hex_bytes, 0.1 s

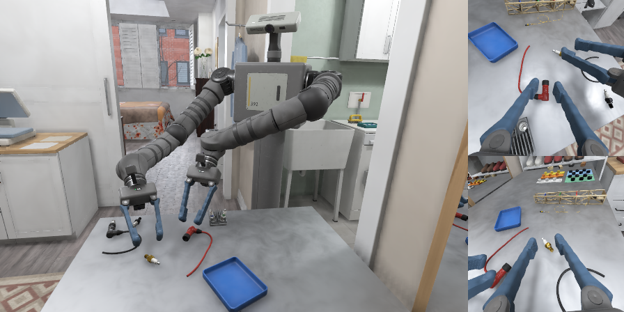R -213 399 576, 42 47 -78, -88 0 -47, 40. L -117 397 669, -21 73 -65, -95 0 32, 33. Camera 456, 1 29 96, 100 -3 0

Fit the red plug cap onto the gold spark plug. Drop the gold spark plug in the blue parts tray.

7D47F882C800800800AD17E580583C800800800BC2
